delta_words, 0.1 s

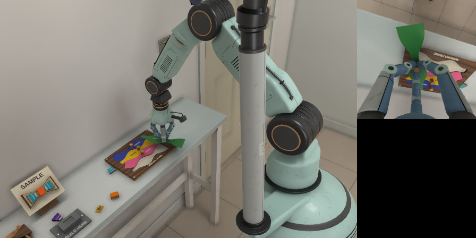R -101 861 1035, 0 100 0, -82 0 -58, 5, tips 0 -9 146, 8 5 145, -12 6 145. Base. Camera 927, -3 60 80, 100 5 0

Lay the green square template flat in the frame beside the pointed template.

R left 14 near 14 ccw 15 close 5t500515492i483490488m519489487
